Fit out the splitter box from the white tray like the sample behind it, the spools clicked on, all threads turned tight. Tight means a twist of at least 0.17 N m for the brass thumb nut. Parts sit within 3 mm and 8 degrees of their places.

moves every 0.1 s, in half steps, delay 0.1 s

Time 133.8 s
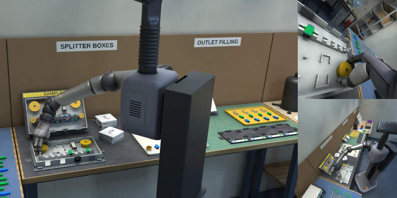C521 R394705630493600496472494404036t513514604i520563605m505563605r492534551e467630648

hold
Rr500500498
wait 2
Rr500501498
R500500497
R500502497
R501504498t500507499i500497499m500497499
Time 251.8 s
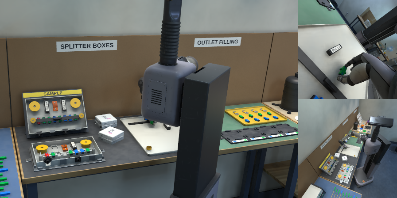C521 R514700715500600500544500410017t513519605i513560606m505537562r492534555e552620697

R423422420500430500500i502487497m500500497
R409450409500418500500t501514497i502486497m500500497r500500498
R401476403500412500500r500500498e425538507
R401490400500412500500m500500497r500500498e407540505
R400498397500412500500e392532501
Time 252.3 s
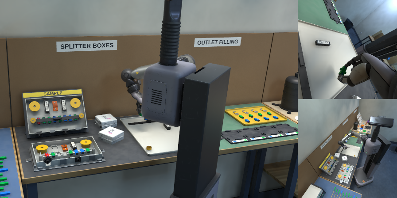C521 R498688700500600500580500440016t513519604i513559605m506537557r492534552e546621698

R399498399500410500500m500500498r500500498e377514497
R399498399500410500500m500500498r500500498e369496490
R401498400500410500500e360480480
R402498399500412500500e357470468
R403498400500410500500m500501499r500501499e355460454
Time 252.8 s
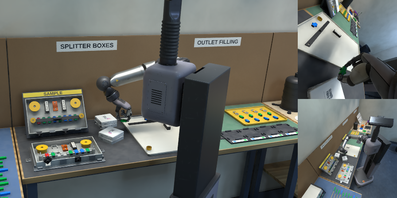C521 R474688676500600500600500509016t513519605i513559605m506537554r492534549e513623696

R403498400500410500500e355446438
R402498401500410500500e359442421
R401496400502412501500e367434407
R401496400502412501500r500501499e385446400
R402498399500412500500e406466400
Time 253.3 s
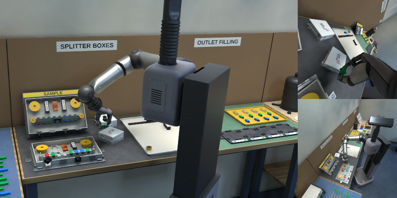C521 R453688656500600500572500569017t513519605i513559605m506538553r492535548e484611679

R402498399500410500500
R402500399499410502500
R402498399499410502500
R402498399499410502500
R405504401499412502500
